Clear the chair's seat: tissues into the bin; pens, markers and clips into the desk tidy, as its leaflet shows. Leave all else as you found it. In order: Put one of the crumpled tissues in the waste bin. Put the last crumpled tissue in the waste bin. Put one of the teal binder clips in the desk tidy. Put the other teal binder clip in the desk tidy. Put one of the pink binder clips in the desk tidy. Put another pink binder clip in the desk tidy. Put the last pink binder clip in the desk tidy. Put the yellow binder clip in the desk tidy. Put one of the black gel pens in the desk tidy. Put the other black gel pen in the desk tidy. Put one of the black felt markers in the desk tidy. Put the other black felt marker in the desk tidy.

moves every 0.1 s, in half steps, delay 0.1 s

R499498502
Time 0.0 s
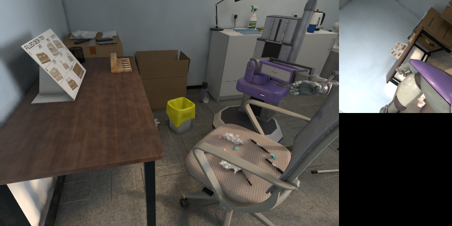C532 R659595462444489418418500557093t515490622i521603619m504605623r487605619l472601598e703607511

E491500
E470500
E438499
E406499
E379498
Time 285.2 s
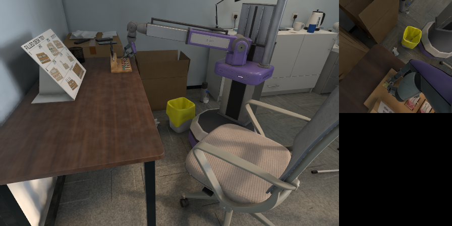C532 R418611629427568495564571529000t521539622i521560622m506536587r492531578l482532571e462560618

Ri500494498
Rt501504499i500494498
Rt501506498i500494498
Rt502508496
Rt502509495
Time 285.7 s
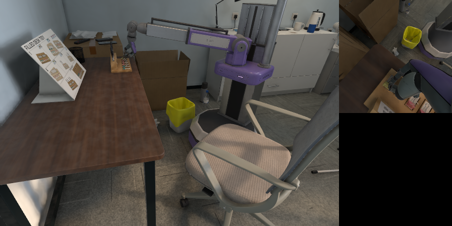C532 R418610629427568495564571529000t521543621i522555620m506536587r492531578l482532571e462560618

Rt502510494
Rt502510495
hold
hold
R500496500
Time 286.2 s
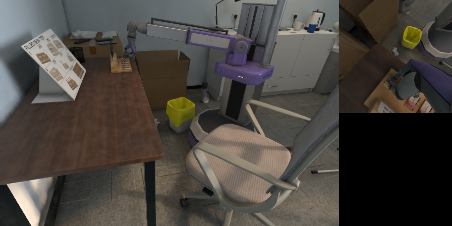C532 R418610629427568495564571529000t522545620i522556621m506536587r492531578l482532571e462560618

hold
R503496497
R504496495500498500500
R504496495498496499500
R503498497494496498500
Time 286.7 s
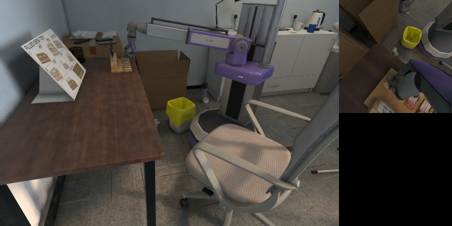C532 R418610628427568494564571529000t523545620i522556621m506536587r492531578l482532571e462559617

R502500501488496498500
R499500504483498496500
R499498504481498495500
R501498506484498494500
R501500506487500497500
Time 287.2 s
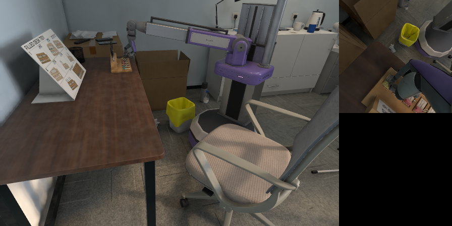C532 R418610628430569484566572522000t523545620i522556621m506536587r492531578l482532571e461558623

R500500503491500498500
R502498501496500499500
hold
hold
hold
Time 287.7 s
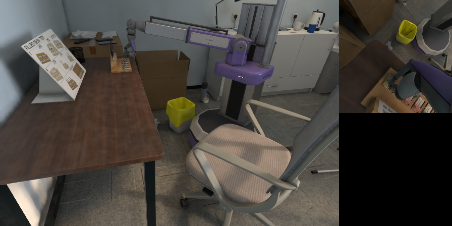C532 R418610629431569479567572518000t523545620i522556621m506536587r492531578l482532571e459558627

Rt501491501i499503500
Rt503491501
Rt504490501i499503500
Rt499492502i500506502
Rt497497502i500501501
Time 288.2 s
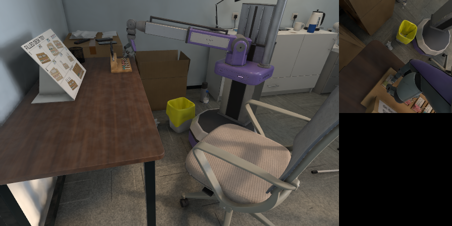C532 R418610629431569479567572518000t526535621i521560621m506536587r492531578l482532571e459558627

Rt496500501i500499500
Ri500500501
Rt498501500i500501500
hold
Ri500502500
Ri500499500
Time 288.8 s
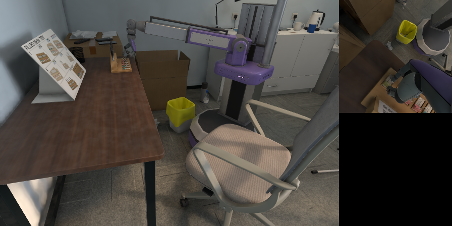C532 R418610629431569479567572518000t521534622i521562622m506536587r492531578l482532571e459558627

Ri500498500
Ri500498500
R506492502i500501500
R512486502i500503500
R516484503
R516484506i500499500
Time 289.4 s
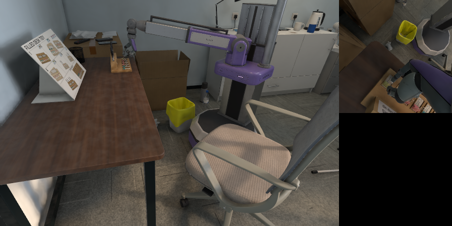C532 R419609629431569479567572518000t521534622i521562622m506536587r492531578l482532571e460557627

R510488503i500497500
hold
Ri500501500
Ri500503500
R503496500t494495500i496504501
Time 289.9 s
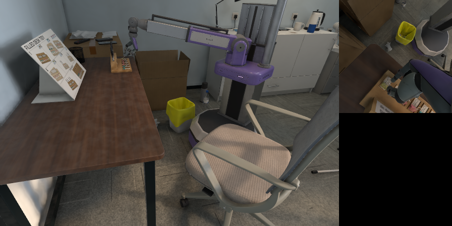C532 R421607630431569479567572518000t521534622i521561622m506536587r492531578l482532571e462556628

R509490502t495491500i496507501
R518482507t496489500i497510501
R525478513t499489500i497511500
R530476517500502503500t499489500i498511500
R532478521500504503500t499489500i498511500
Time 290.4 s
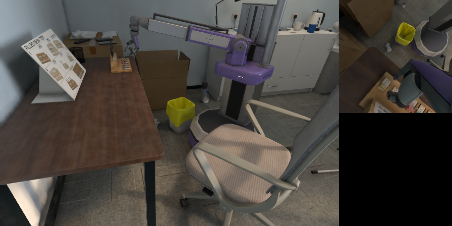C532 R424604632431569479567572518017t515523622i517573623m506536587r492531578l482532571e466553629

R534480525500506503500t500491500i500508500
R534482525502506504500i500505500
R534484525502506504500
R534484525502506504500
R534484525501506506500
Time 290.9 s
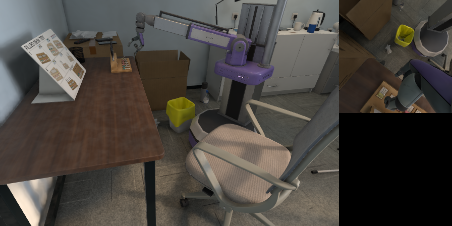C532 R433599638427567483565574515035t515511622i516584623m506536587r492531578l482532571e476549633

R535486526501506506500
R534486525502506504500
R534486525502506504500
R534486525502506504500
R533488522500506503500
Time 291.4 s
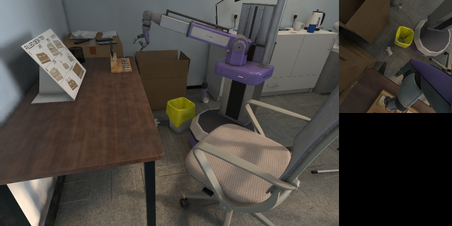C532 R442595646424563488562577512035t515511622i516585623m506536587r492531578l482532571e487547638

R532488518500506503500
R526490516502504504500
R518494510
R509496505500502500500
hold
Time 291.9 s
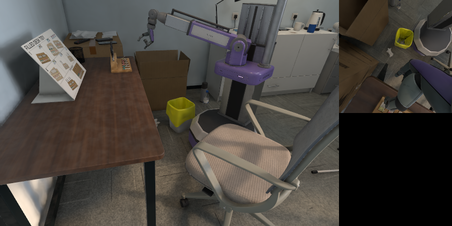C532 R449593651421561492560579510035t515511622i516585623m506536587r492531578l482532571e495546641

hold
hold
hold
hold
hold
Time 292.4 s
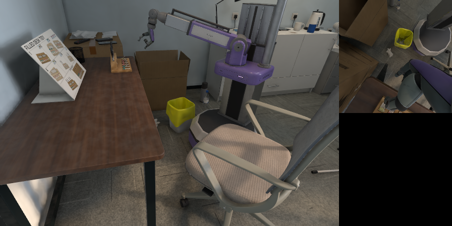C532 R449593651421561492561579510035t515511622i516585623m506536587r492531578l482532571e495546641

hold
hold
hold
hold
hold
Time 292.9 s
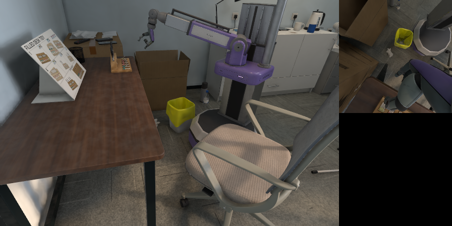C532 R449593651421561492561579510035t515511622i516585623m506536587r492531578l482532571e495546641

done
